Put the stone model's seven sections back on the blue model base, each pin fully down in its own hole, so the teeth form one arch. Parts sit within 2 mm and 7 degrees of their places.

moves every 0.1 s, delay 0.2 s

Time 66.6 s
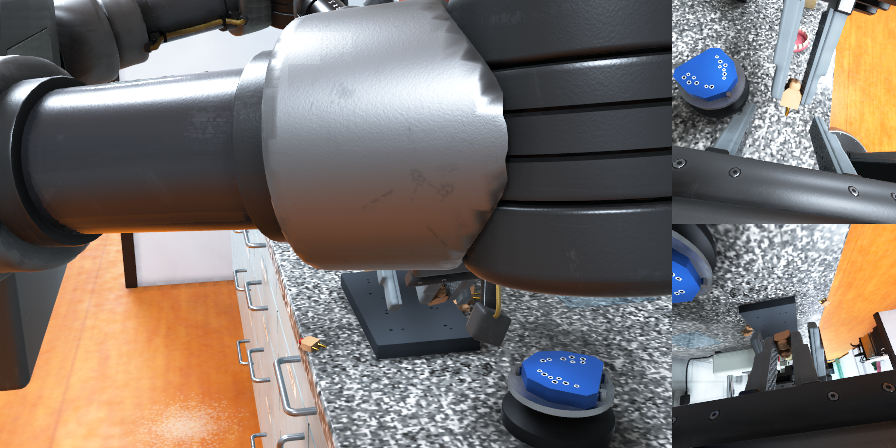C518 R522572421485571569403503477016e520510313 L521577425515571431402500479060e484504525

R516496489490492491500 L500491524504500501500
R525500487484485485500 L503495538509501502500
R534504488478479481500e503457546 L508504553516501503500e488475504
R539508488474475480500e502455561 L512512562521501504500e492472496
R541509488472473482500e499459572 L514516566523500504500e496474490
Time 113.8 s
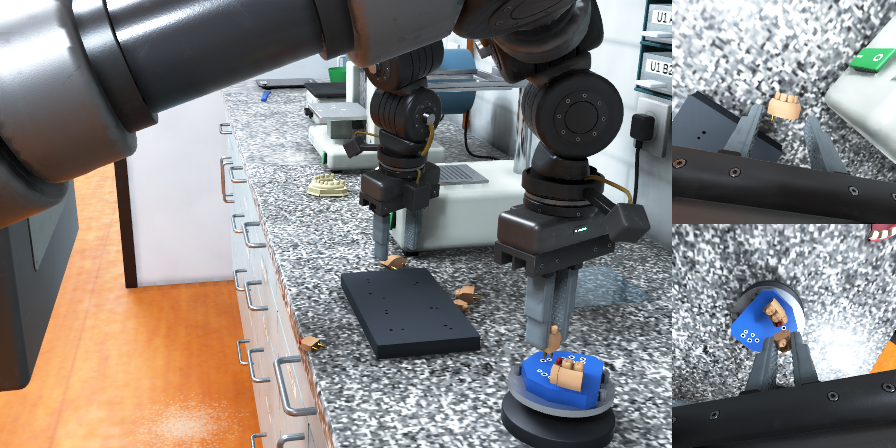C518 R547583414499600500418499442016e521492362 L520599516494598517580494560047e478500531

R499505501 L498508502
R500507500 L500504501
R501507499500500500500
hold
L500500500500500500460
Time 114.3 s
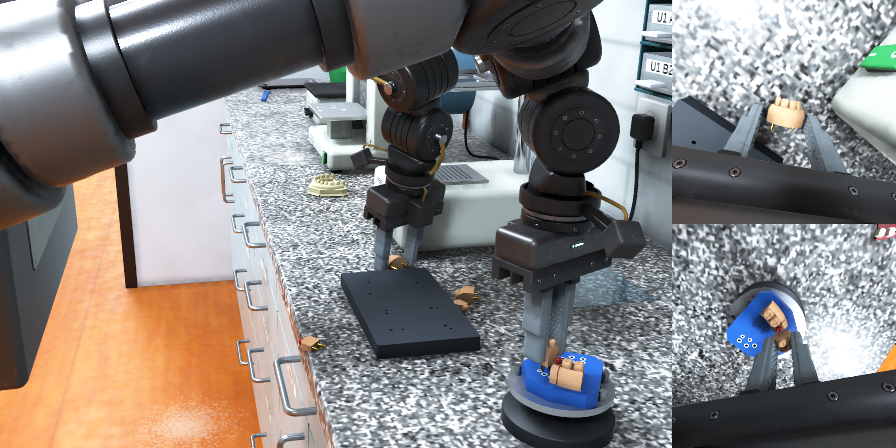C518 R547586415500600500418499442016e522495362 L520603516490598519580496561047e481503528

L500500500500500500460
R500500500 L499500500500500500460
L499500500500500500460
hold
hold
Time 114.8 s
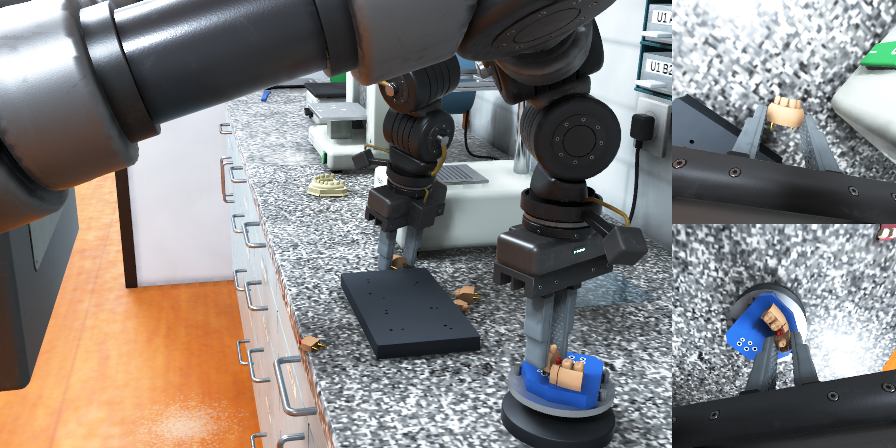C518 R548587414500600500418500443016e522495362 L520604516490598519580496560037e482504528

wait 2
L500499500
L500495500
L500490500
L500483500
L500478499
L500481499
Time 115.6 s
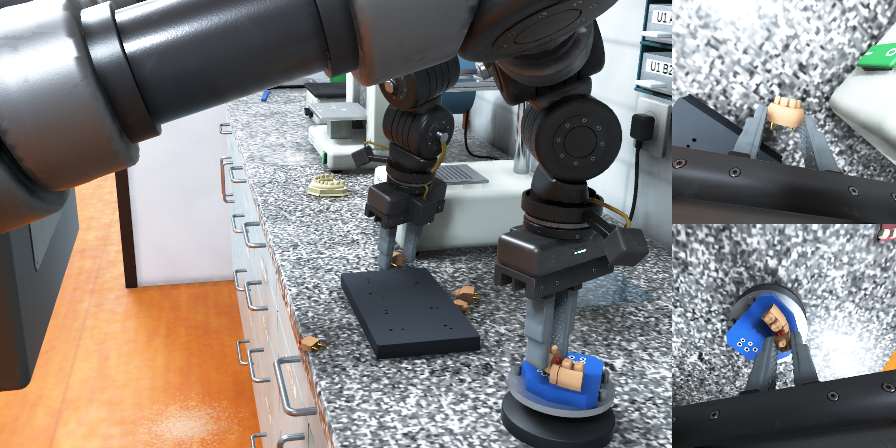C518 R548587414500600500418500443016e522495362 L520602516490598519580496560037e481502529

L500489500
hold
L500499500
hold
hold
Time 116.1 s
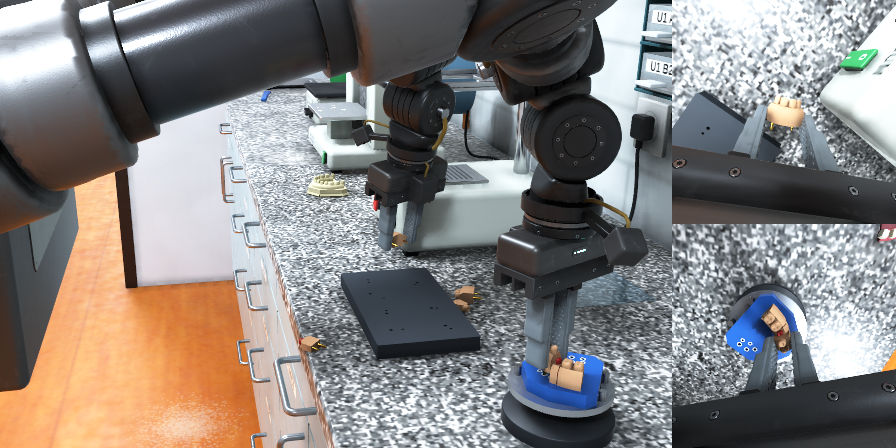C518 R548587414500600500418500443016e522495362 L520595516490598519580496561037e479498529

R499501500 L500498490498492498500
R499503500 L500496478495482495500
R500504500 L500493462492469493500
R500505500 L501491450488459493500
R500505500 L501489443486453495500e497507507
R500504500 L501489442485452497500e497508507
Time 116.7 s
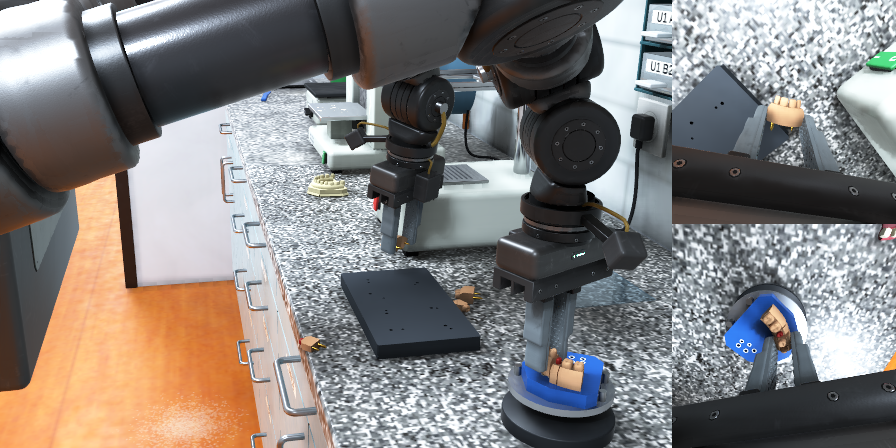C518 R548588414500600500418500443016e522496362 L520593508493599511563496578037e479499530

L501489440484451499500e498511507
R500501500500500500514 L501488440483451502500
R500501500500500500507 L501488442482452506500
L501488442481453508500
L501488442480454511500
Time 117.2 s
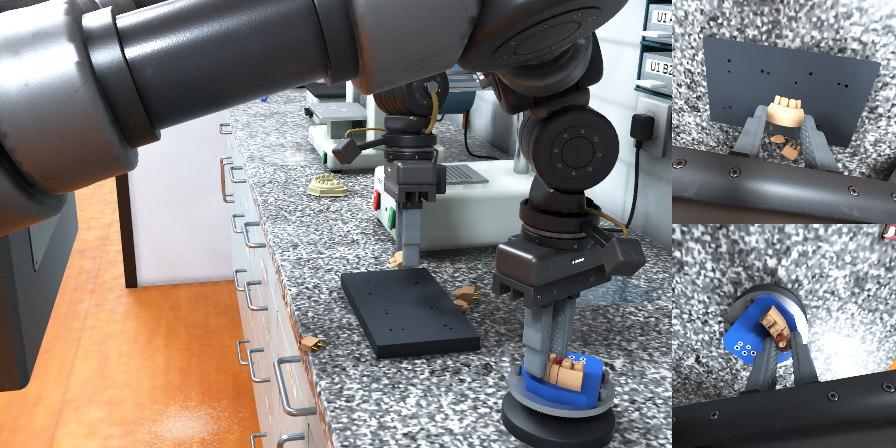C518 R548589414500600500418500443016e522497363 L521587478501598482483518597037e478504533

L501487441479455514500
L501486441478456517500e507524494
R500499499 L501486441478458519500e508524492
R500495499 L501486442478460521500e509525491
R499489500 L500487445478463522500
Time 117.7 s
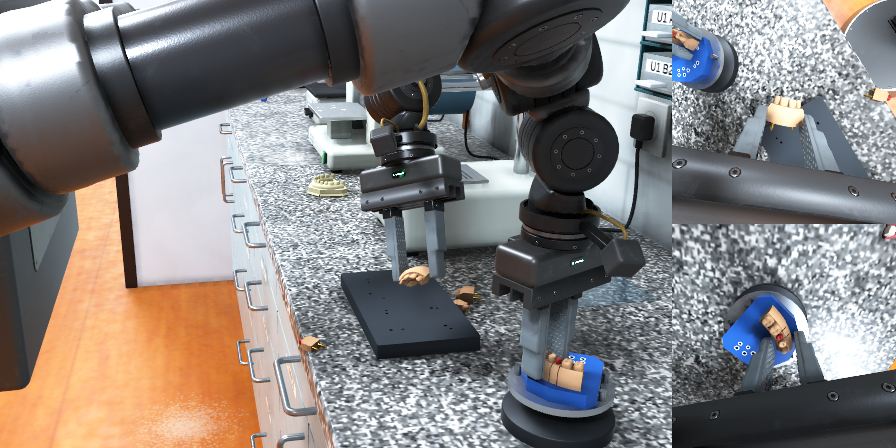C518 R548589414500600500418500443023e522497363 L521581448508587452415531543037e481515532

R498480501502503500500 L500489456482471519500
R496474501504508501509 L500492469486480514500
R491477500509520504500 L500496484492490508500
R487483499515531507500
R484488498518539511500e506515442 L501500498
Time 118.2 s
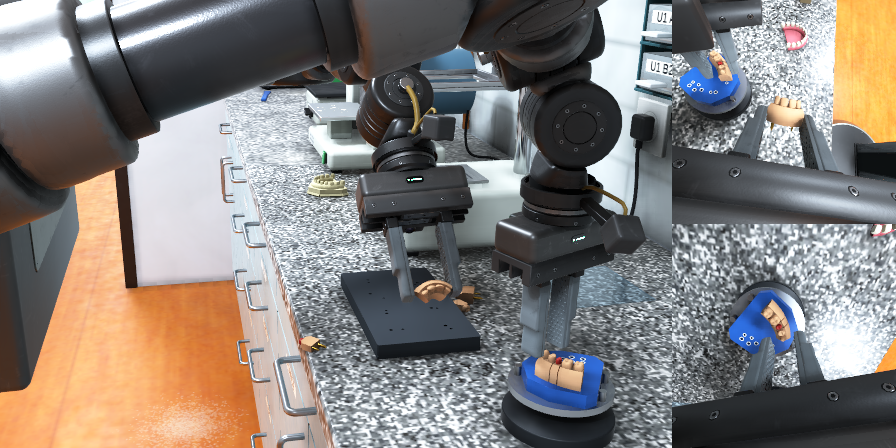C518 R547582414500600502415501447023e522493360 L522575424514572432402503482037e485527527

R482490498520542515500e503522438
R481490499520543519500
R480490500519543522500 L499500501
R480489500518541526500
R480489499518539529500
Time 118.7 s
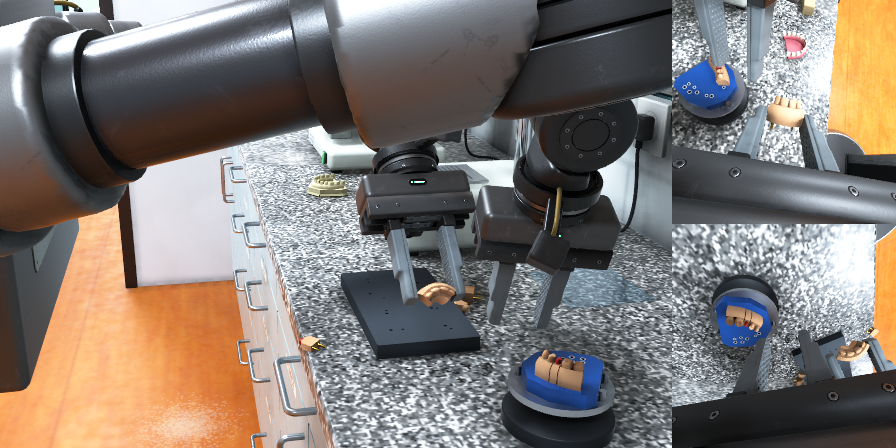C518 R539575414492593535401488509032e523501332 L522575422514571431402500479037e485528527

R481489498517537532500e487537450
R481489498517534534500e483536455
R482490500515529534500e483536464
R483492503513524532500e484534472
R488497506510516524500e489524483
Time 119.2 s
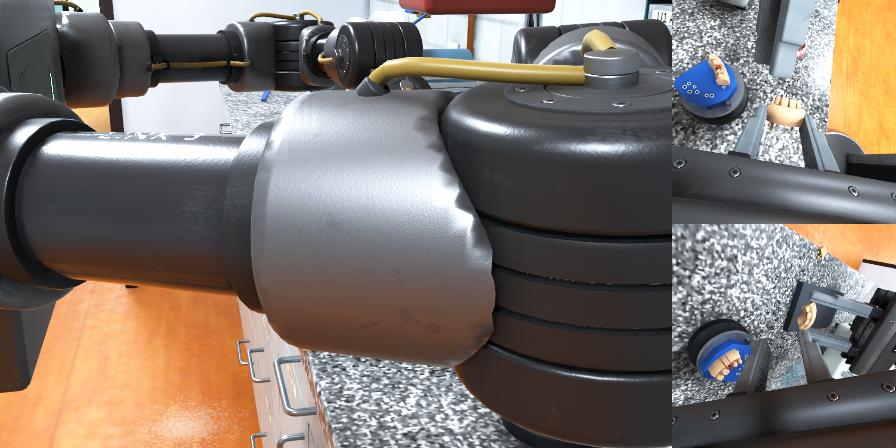C518 R529569413485571569446436555032e518520306 L522575423514571431402500479037e485528527

R493502508506508513500e496516495
R496503506502503506500
hold
R499500501
hold
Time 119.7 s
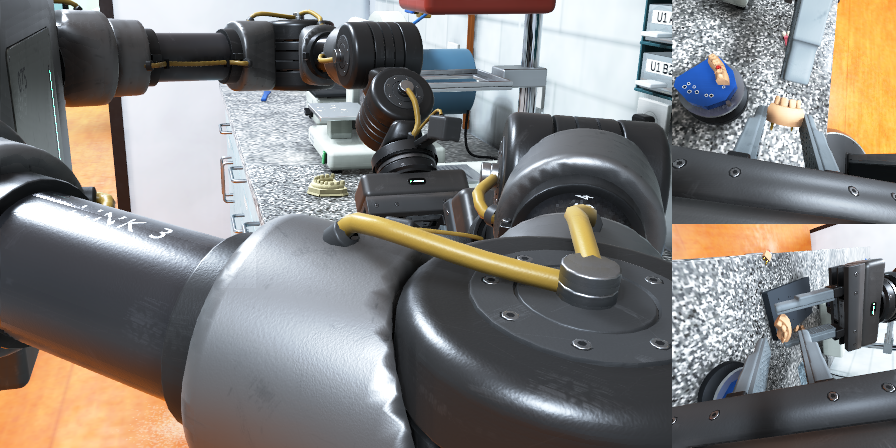C518 R524568416482555582487416553032e514531299 L522575423514571431402500479037e485528527

R500500500
hold
hold
R499502503500500500493
R499505507
R498508512500499500500
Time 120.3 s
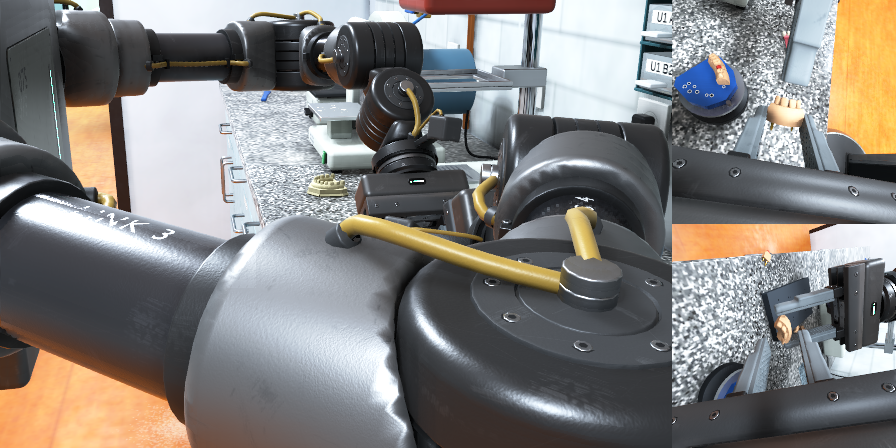C518 R523568416482555582487416553032e514531299 L522575423514571431402500479037e485528527

R498510515
R498510514
R498507511
R498504505
R499502502
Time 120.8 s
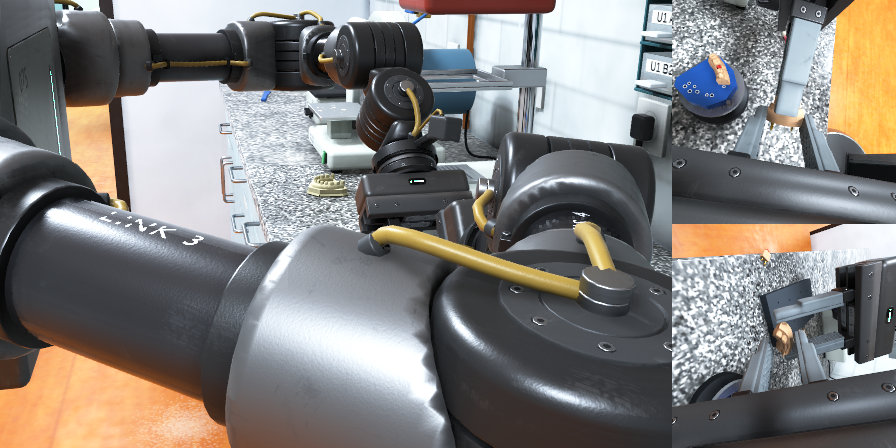C518 R523573422481555582487416553025e517534304 L522575423514571431402500479037e485528527

hold
hold
R500500500500500499475
hold
R499499500500500500500
hold
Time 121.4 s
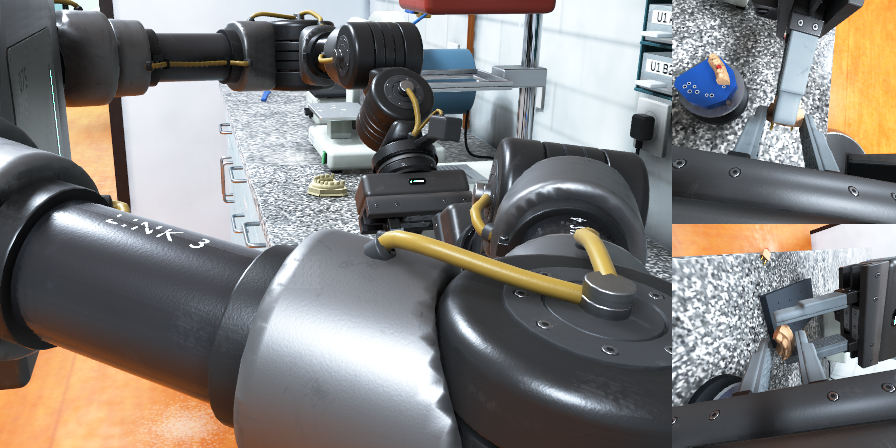C518 R522573423482555582486416553025e517534306 L522575423514571431402500479037e485528527

hold
R500500500
L500500500500500500514
L500500500500500500508
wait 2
L500500500501500499528
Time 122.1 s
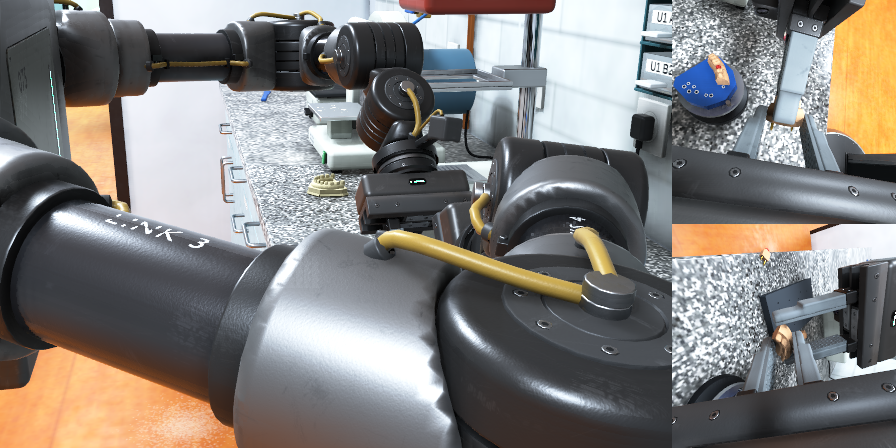C518 R522573423482555582486416553019e517534306 L522575423514571431402499479045e485528527

L499501502
L498503504500500500500
L498505507
L498505509
L499504507
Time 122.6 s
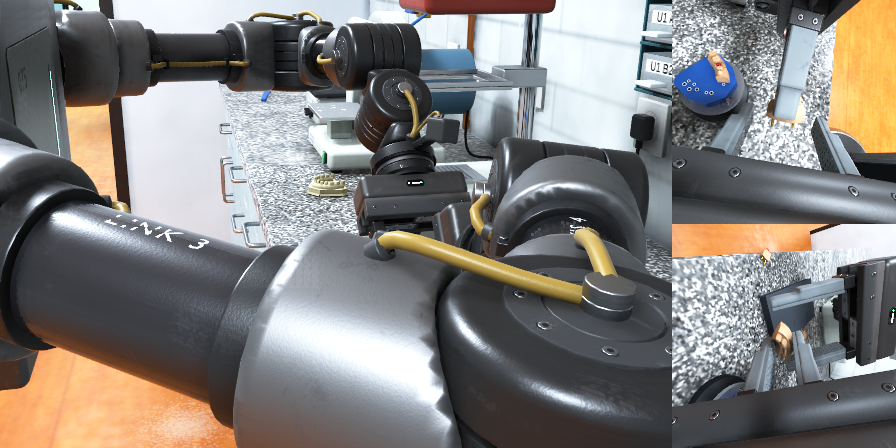C518 R522573423482555582486416553019e517534306 L521576424514571431402500479071e485528527

L499502503
hold
L500500500
hold
hold
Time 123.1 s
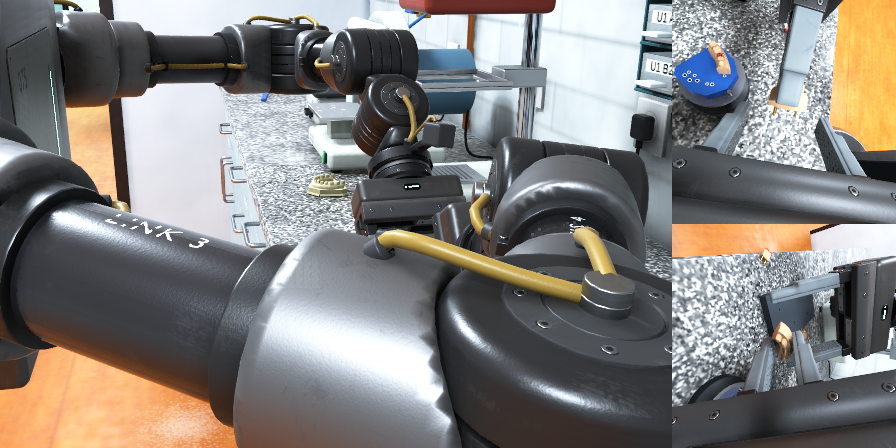C518 R522573423482555582486416553019e517534306 L521577426514571431402500479073e483530529

R502498496499499499500 L499495505
R505496493497498496500 L499492510501501499461
R511497492491494489500 L501491520505507494500
R517500494484488482500 L505495530510514489500
R522502498478483478500e518451540 L511504540516524483500
R525505500475480476500e516445553 L516512545520532479500
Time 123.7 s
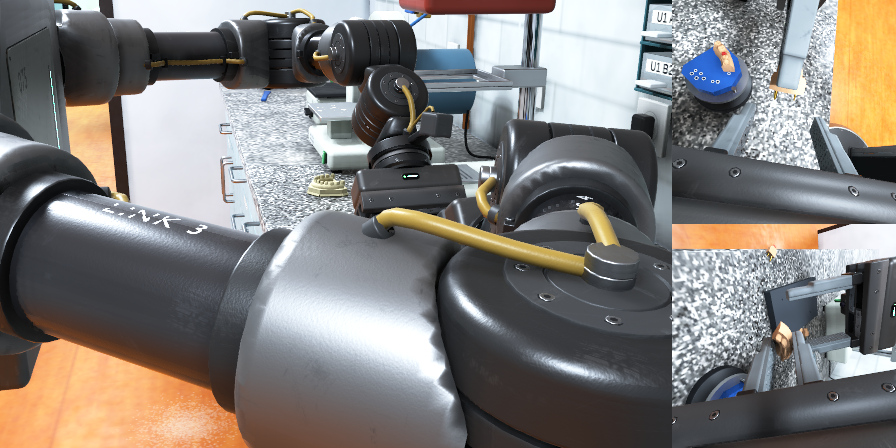C518 R524573421483560578479420556019e518530307 L521575430514572432402504483054e482527532

R527505500473477477500 L519516547523539478500
R527505499472475479500 L520516546524541479500e506470488
R527504498472473482500 L519516546523543482500e507471485
R526503498472472484500 L519516547522544484500e508472481
R522505499475475488500e488465575 L519516548522545487500
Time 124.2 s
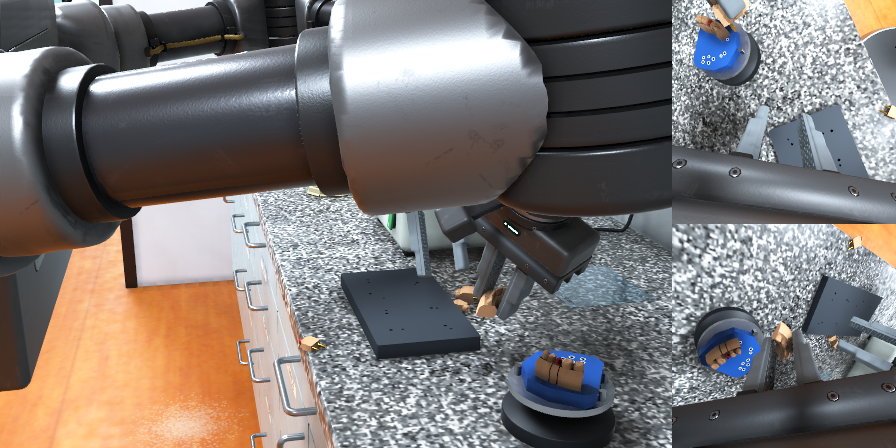C518 R537575420490591541432464564019e525506333 L529580452509588453416532544034e482514531

R518507499479481492500e486475564 L520515548521546490500
R512507499487489495500e490489540 L519515547521547493500
R505506499494495498500 L519515544519545496500
R501505498 L516517536516538499500
L512518526512528500500
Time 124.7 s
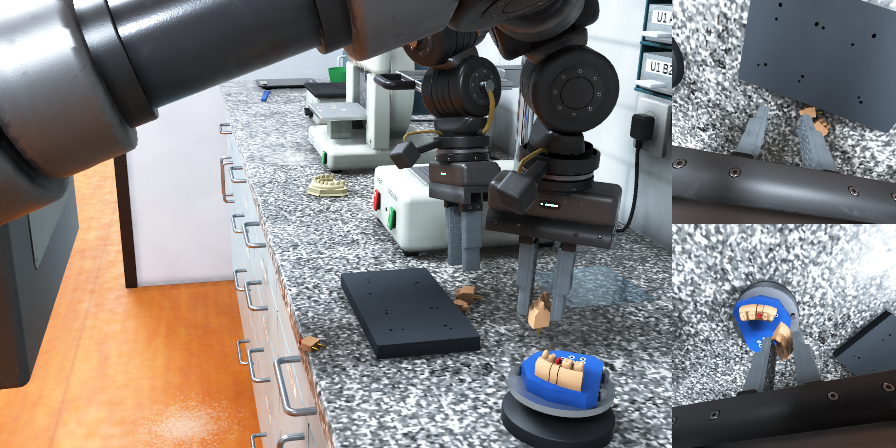C518 R547577420499600501408499540019e520491365 L538588477503598483483517597034e486502520

L506516514507515500500
L502512506503506500500
hold
hold
hold
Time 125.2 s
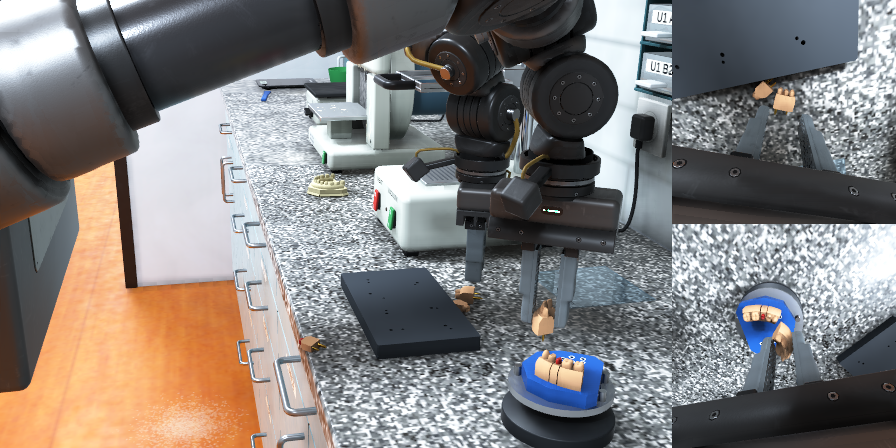C518 R548579419500600500408500539019e520492367 L544596489499600500525500597034e491502511

hold
hold
R500503501 L501503499
R500506501501500499500 L503506498499500499500
R500511500 L504511498
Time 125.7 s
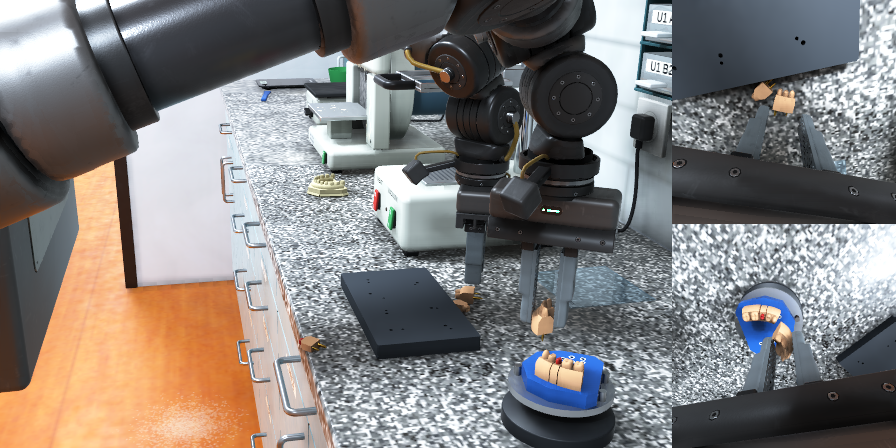C518 R548579419500600500408500539019e520492367 L544596489500600500525500597034e491503511

R500513500 L504514498
R500511500 L502514498
R500508499 L501511500
R500506499 L499506501
R500505499 L499503500500500500466
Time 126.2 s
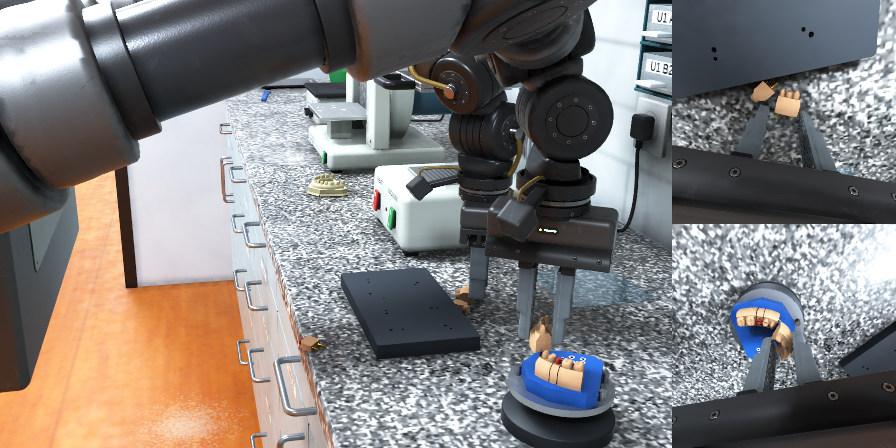C518 R548584420500600501408500539019e521495366 L545602488500600499525501597034e492507510

R500504500
R500503500
R500502500
hold
R500501500
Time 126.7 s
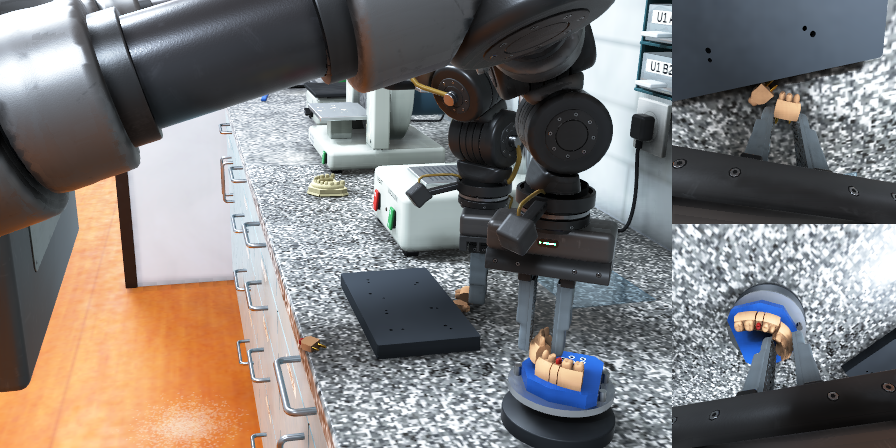C518 R548586419500600501408500539019e522497366 L545603488500600499525501597023e492508510

hold
L500498500
L500495500
L500487500
L500480500
L500479500
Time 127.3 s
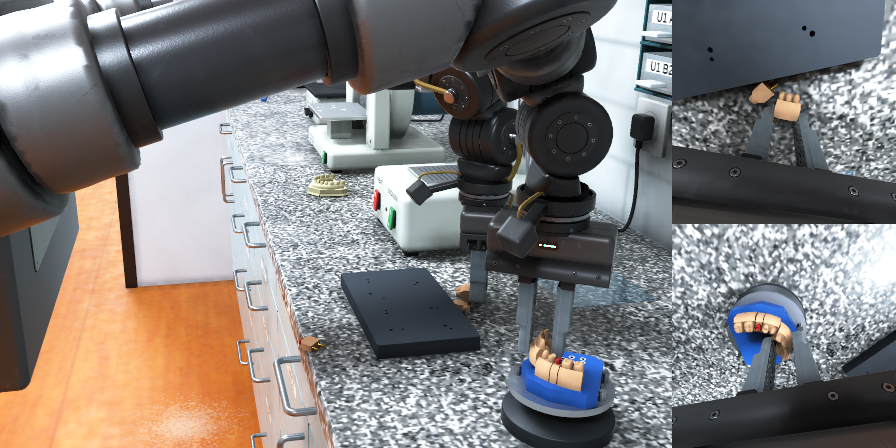C518 R548587419500600501408500539019e522497366 L545602488500600499525501597023e492507510

L500484500
L499492500
L500497500
hold
hold
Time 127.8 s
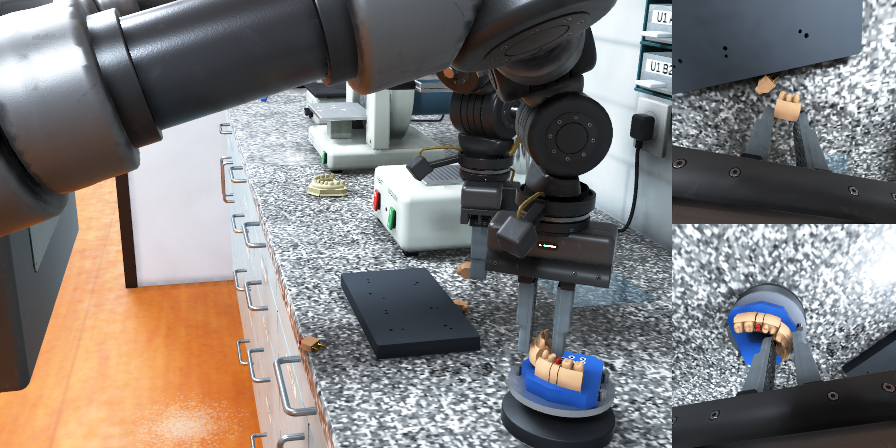C518 R548587419500600501408500539019e522497366 L545594488500600499525501597023e491502510

hold
R500501500
R500502500
R500504500
R500506500
R500505500
R500504500
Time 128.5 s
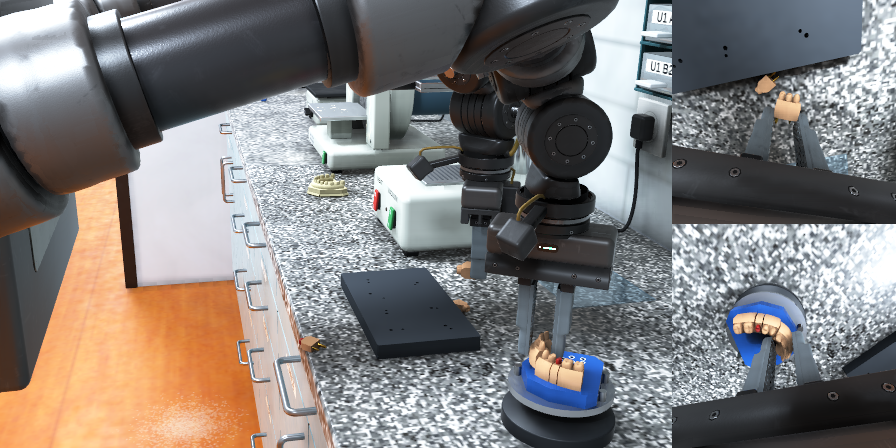C518 R548588419500600501408500539019e522498366 L545594488500600499525501597023e491502510

hold
R500502500500500500514 L499499498499499500500
R500502500500500500507 L497497491497492500500
L493495481493483500500
L488491466488470501500
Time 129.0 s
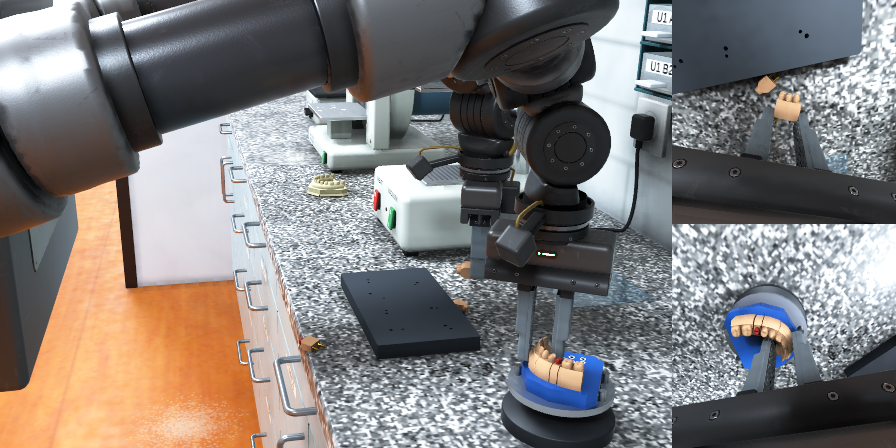C518 R548589419501600500408500539019e522499366 L545594487500600499525501597023e491502510

L484487455484460502500
L481485448481455504500e490512525
R499498500 L480484447480454507500
R500494500 L480484446479454511500
R500488500500499500500 L480484446478455514500
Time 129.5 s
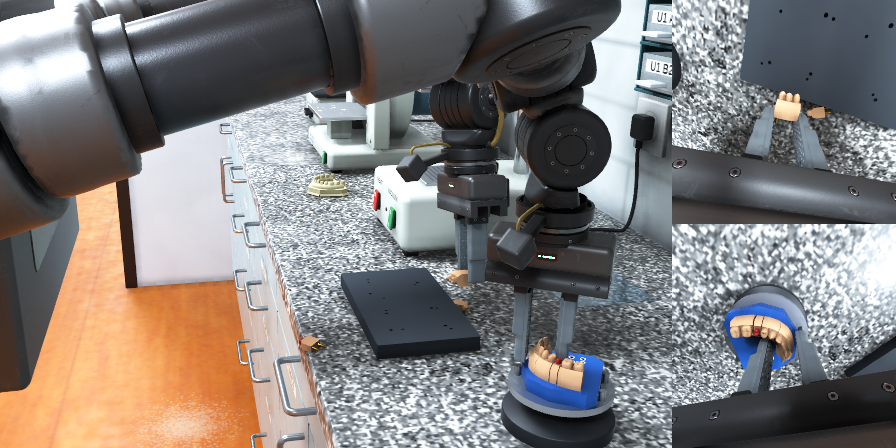C518 R548589419500600500408500539026e522499366 L539589469505598479470522593023e487506520

R499480500501497500500 L480484445477456517500
R496475499503492500503 L480483446476457519500
R492476498507480501500e497480476 L479483446476459522500e498529505
R487481496512467500500 L481483449477463523500e501528501
R484485495516458498500 L484486456480470521500e502523498
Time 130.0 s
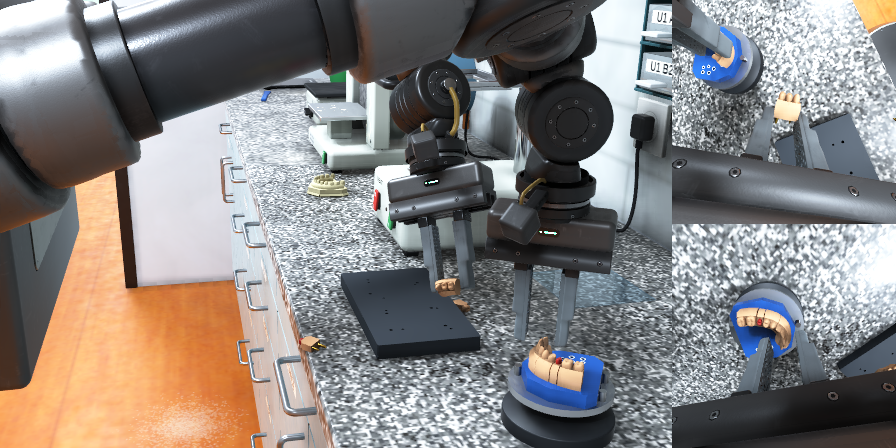C518 R547582419501600502406500534029e521494364 L529581442511585449410530531023e485519527

R482487494518454496500 L488490467485478517500e501521497
R482488495519454493500 L494494482491488509500e501512498
R481488496519454490500 L497498493
R481487496520454487500 L499500499499499501500
R481486495521455485500
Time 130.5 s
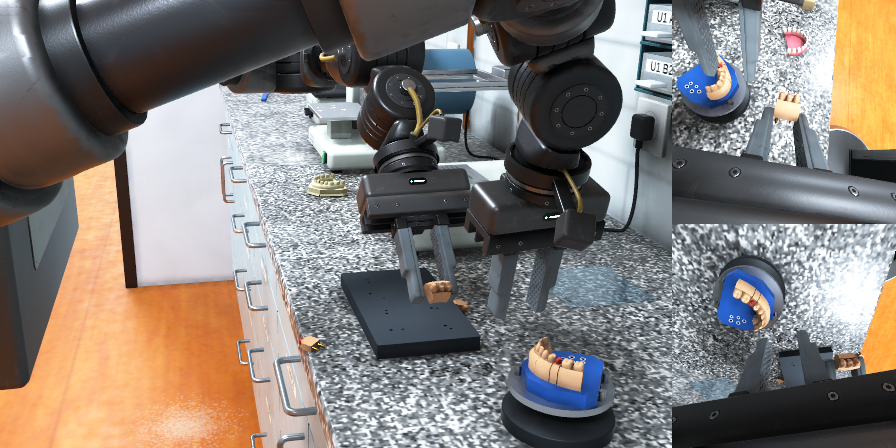C518 R539574417495596527407506465029e521489342 L522575423515571431402501480023e485529526

R481487494522457482500 L500500500
R481487494522459480500e491511457
R482487496522462478500e490510461
R483489497521465477500
R486495501516474481500
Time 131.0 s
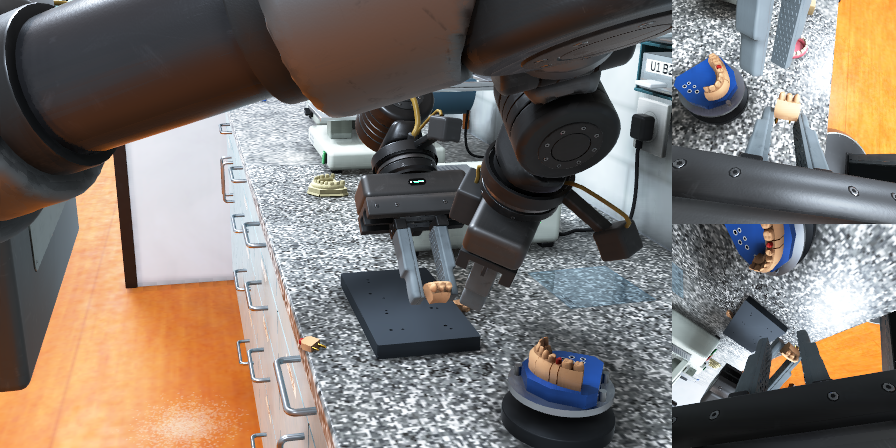C518 R530568414489583555464548420029e517493318 L522575423515571431402500479023e485529526

R490501504511484487500
R495503505506492494500
R498503504
hold
hold
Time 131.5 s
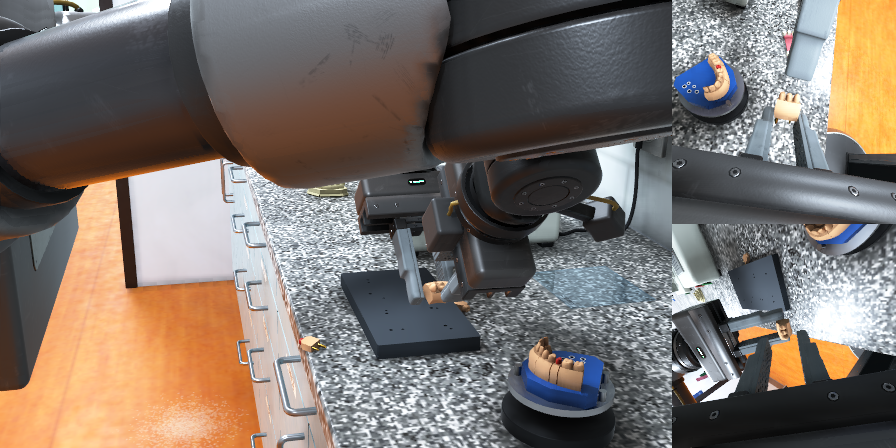C518 R523565415486571569513571430029e515498308 L522575423515571431402500479023e485529526

hold
R500503502499500501493
R500506506499499501500
R499511510500498501500
R498513513500498501500
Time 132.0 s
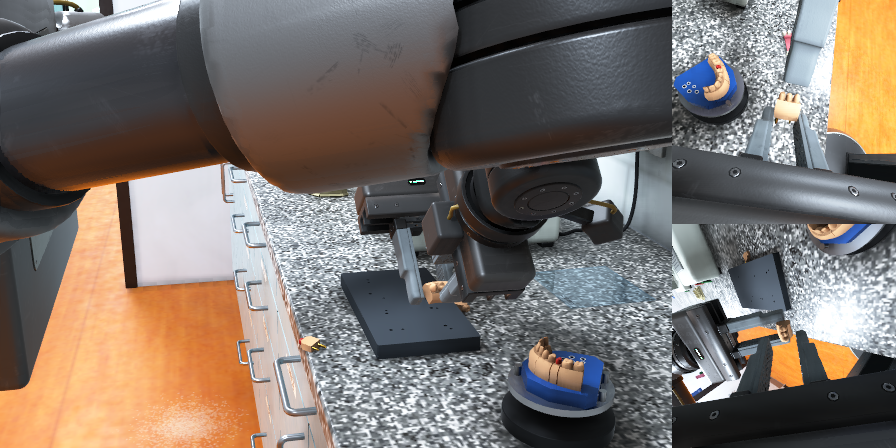C518 R523567416485571569513571430022e516499309 L522575423515571431402500479023e485529526

R498512512
R498509509
R498505505
R499502502
hold
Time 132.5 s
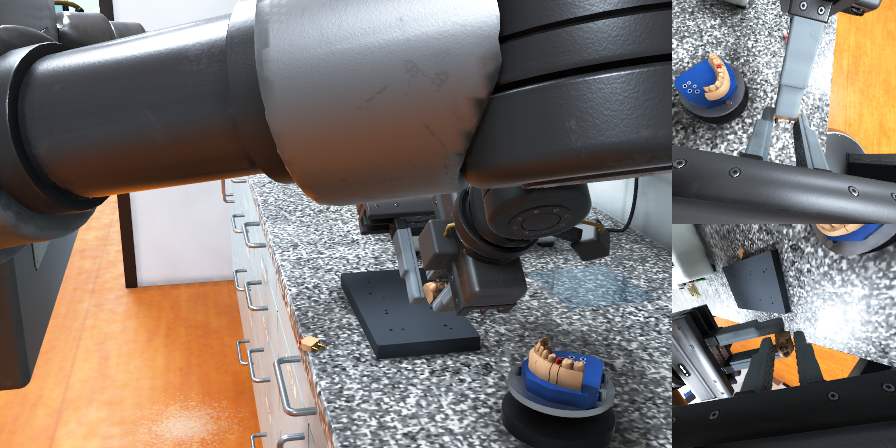C518 R522572421482571568513571430022e519502315 L522575423515571431402500479023e485529526

R500500500500500500477
hold
hold
hold
hold
hold
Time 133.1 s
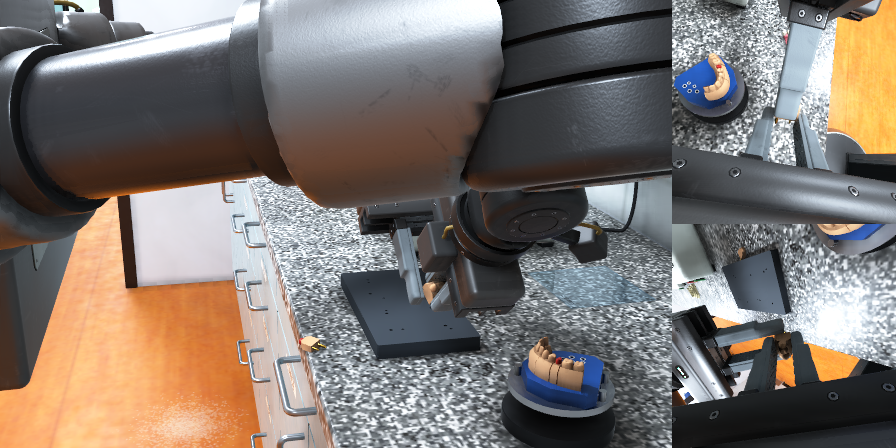C518 R522572422482571569513571430017e519503315 L522575423515571431402500479023e485529526

L500500500500500500514
L500500500500500500508
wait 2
L499500500500500500529
L499501502
L499503504
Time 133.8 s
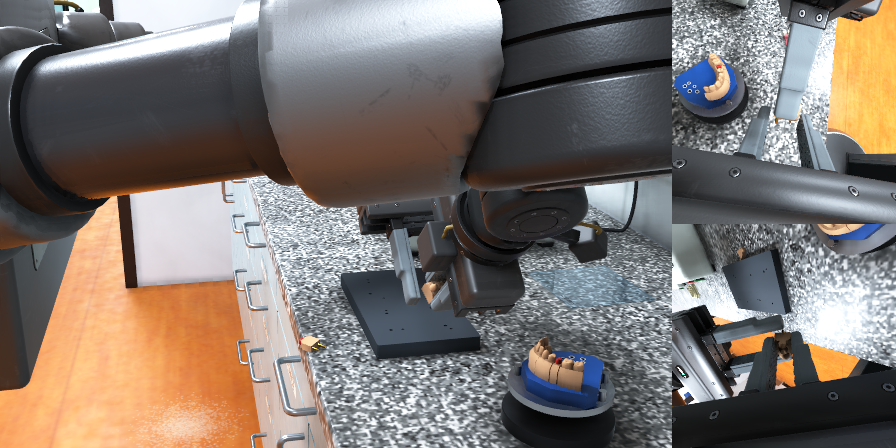C518 R522572422482571568513571430017e519503315 L522575423515571431402500479031e485529526

L499505505
L498506506
L499505504
L499502502
hold
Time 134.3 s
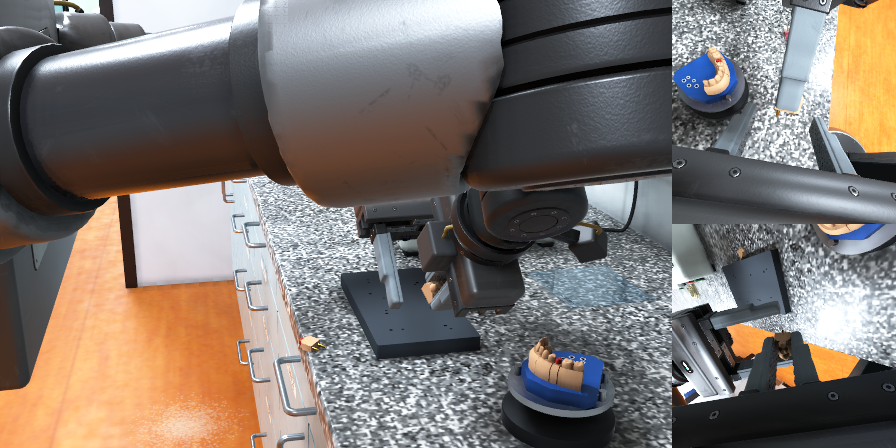C518 R522572422482571568513571430017e519503315 L521577425514571431402500479060e484531528

hold
hold
R502497497499500500500 L499496504
R506495495496500499500 L498492509501501499467
R516497495489501498500e500478520 L494491515504507494500
R526502498481503498500e502468539 L489494518509515488500
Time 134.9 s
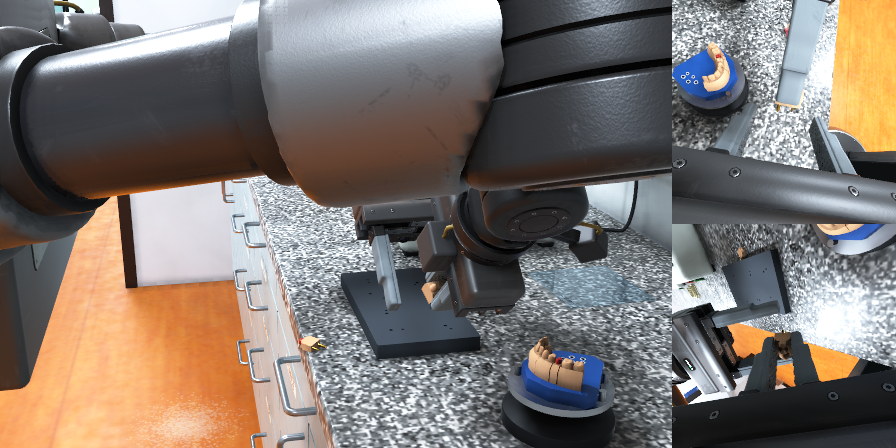C518 R523572421482571568513570430017e519502315 L521577426514571431402500479060e483531529

R535505502474504497500 L484502520515525482500
R539508504470504495500 L482510519519533477500
R540509503469505494500 L480514517520538476500
R539508503469506494500 L479514516521540478500
R535508503473505494500 L479514516521542480500
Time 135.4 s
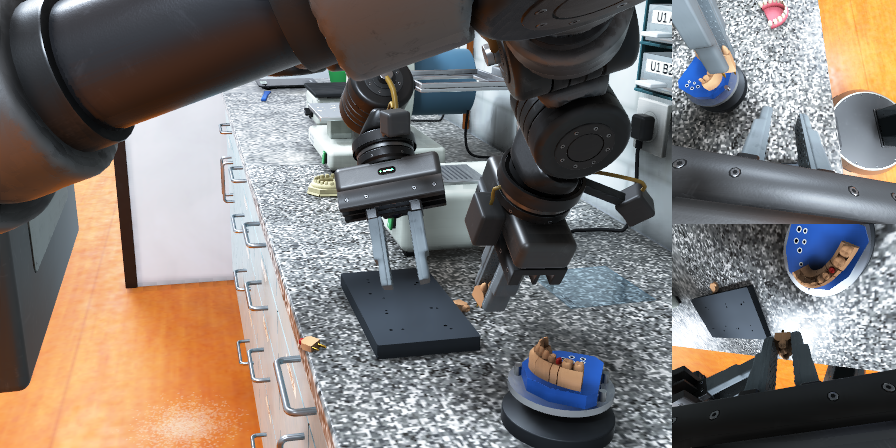C518 R536573420488590541512542410017e520488336 L515576434512580441404525514027e482522531

R528510503478504494500 L480514517521544482500e508477485
R517510501487502496500e495510543 L480514518520545485500e507478485
R508508499494501498500e500511519 L480513517519546487500e508481483
R503506498 L479513515518547490500e508482481
R501502499499500499500 L479512516518548492500e507473477
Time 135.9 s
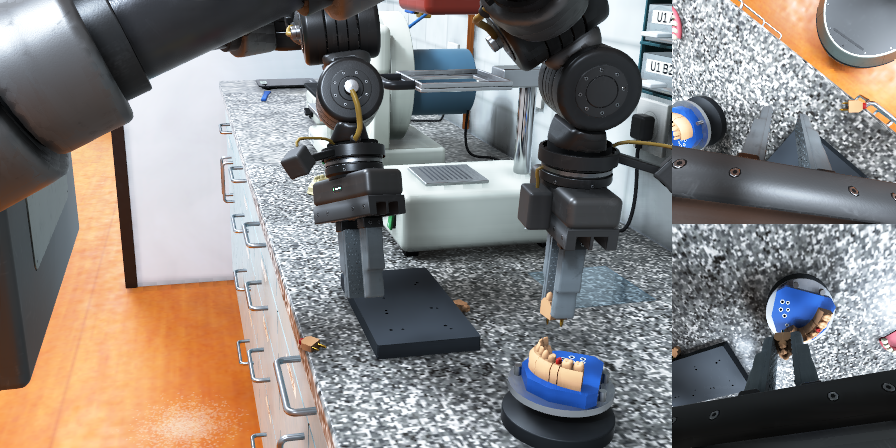C518 R552578422498600502507502400017e516486372 L504583443507594466454534582027e485512525

L480513517517547495500e508476474
L481513517516545497500e508476472
L485515514513536500500e508485475
L490516509509525501500e507497482
L495514504504513501500e505505490
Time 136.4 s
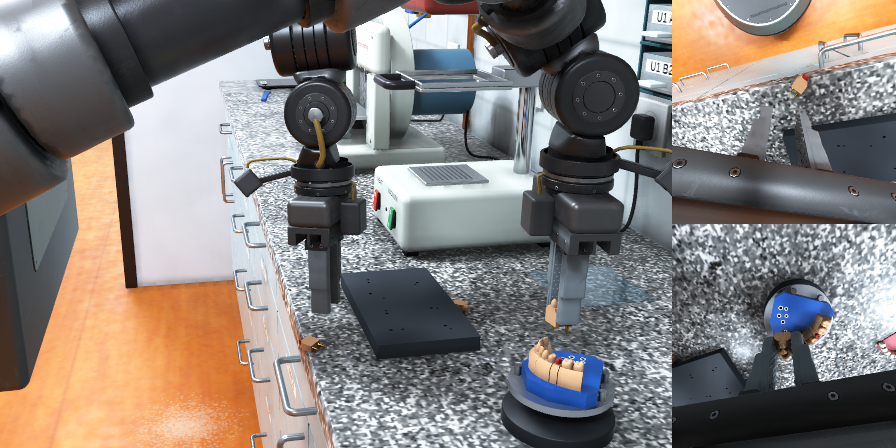C518 R553579422499600500507500400017e516487374 L494590452502600492536507593027e489501514

L498510502e503506496
Le501504499
L499501500
hold
hold
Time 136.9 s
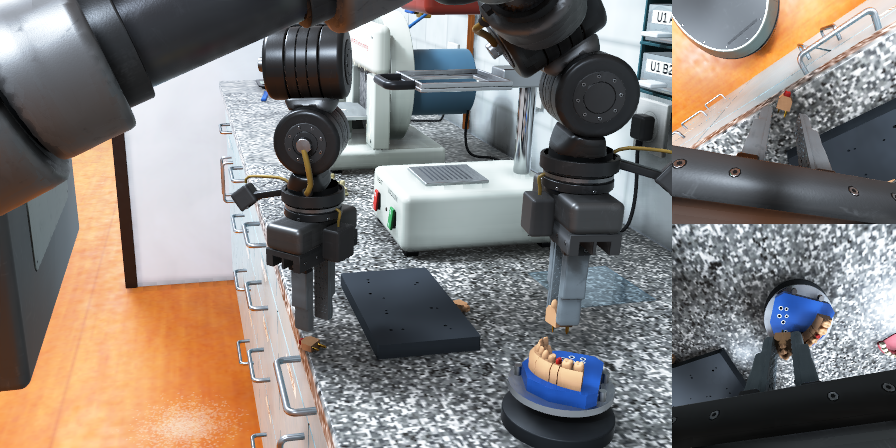C518 R553579422499600500507500400017e516487374 L491596454500600500557500582027e491501509

hold
R500503500 L502501498500501500500
R500507500 L504504497500502500500
R500511499 L505508497500503500500
R500513499501500501500 L504512497500503500500
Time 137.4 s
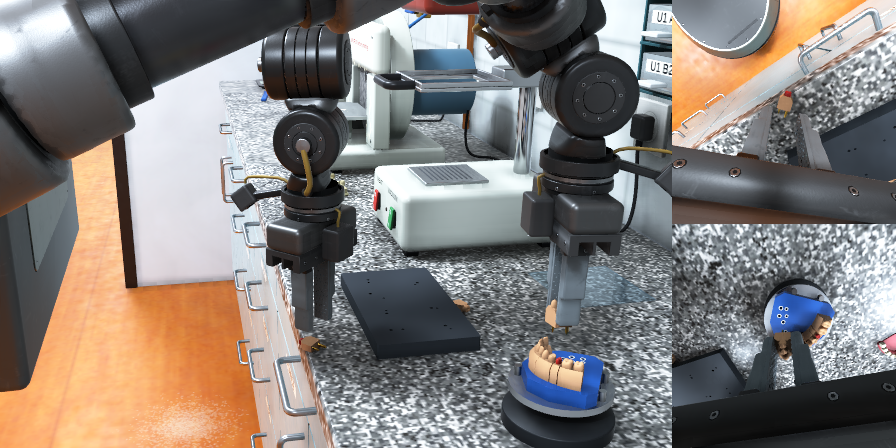C518 R553579422499600500507500400017e516488374 L492596454500600500557500582027e491501509

R500512500 L502514498
R500508500 L500512499
R499506499 L500509500
R499505499 L499507500
R499504500 L500504500
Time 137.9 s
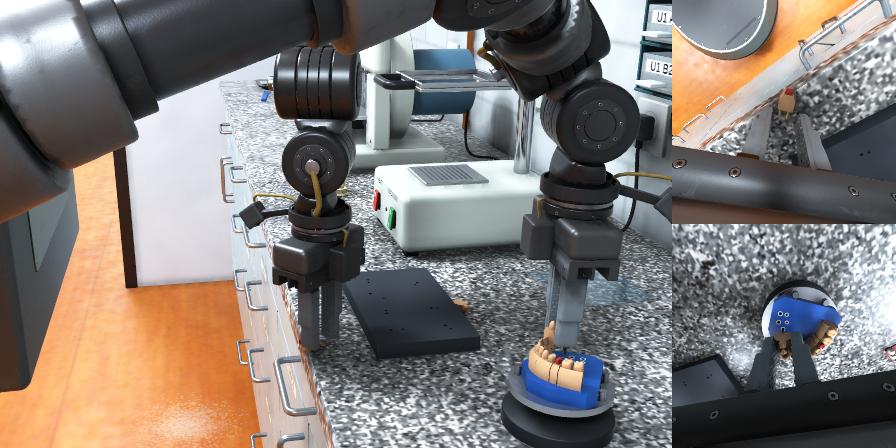C518 R553585422498600500507501400017e518491374 L493602453500600500560500580027e493506507

R500503500 L500502500
hold
hold
L500500500500500500473
hold
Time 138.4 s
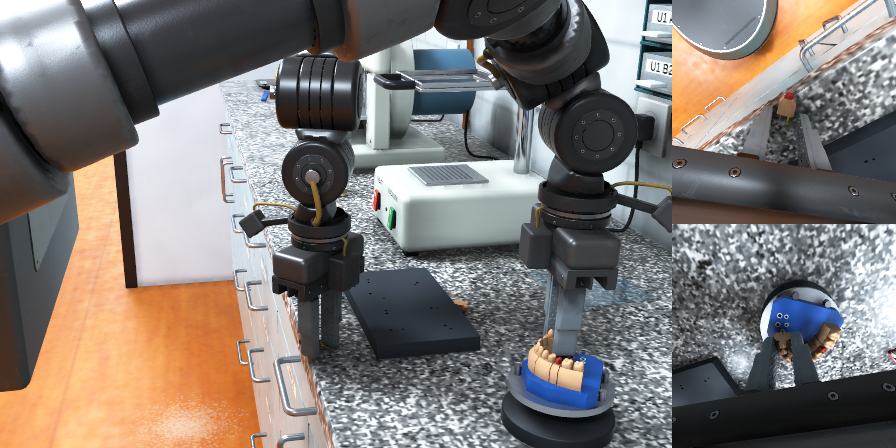C518 R553587422498600501507501400017e518493373 L493604453500600500560500580027e493508507

R500501500
hold
hold
hold
hold
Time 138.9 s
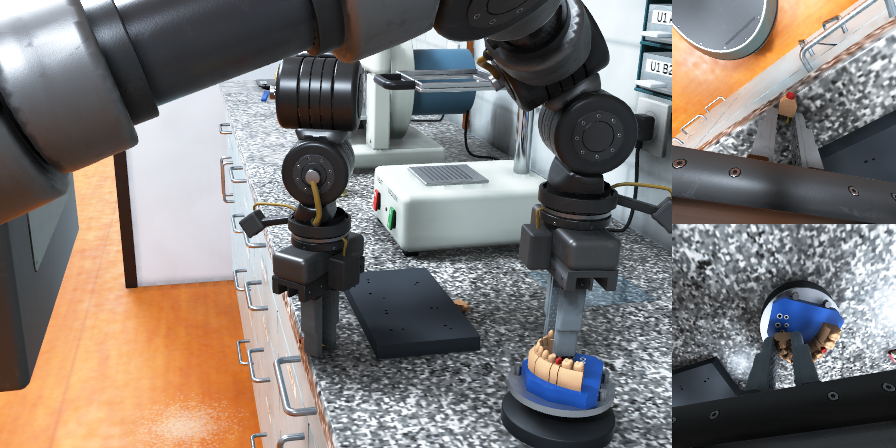C518 R553587422498600500507501400017e518493374 L493604453500600500560500580016e493508507

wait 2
L500498500
L500496499
L504491498
L509487496
L515484492
L520484488
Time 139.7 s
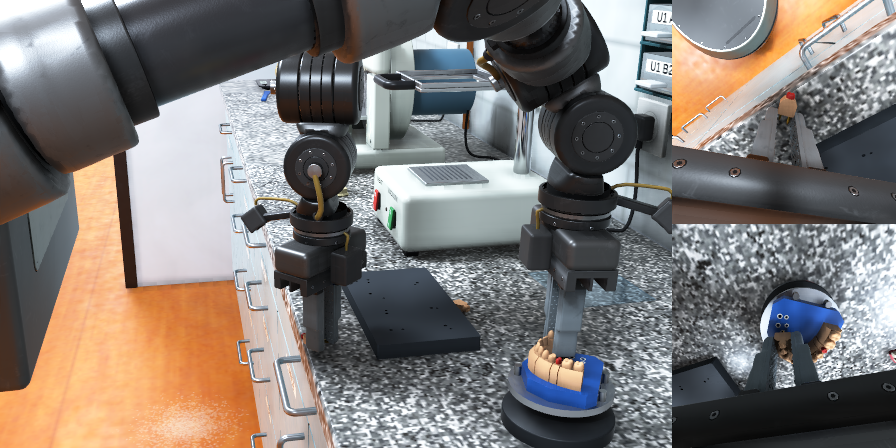C518 R553587422498600500507501400017e518493374 L494602452500600500560500580016e493507507

L525485486
L526486485
L520490487500500499500
L512494491
L506497496
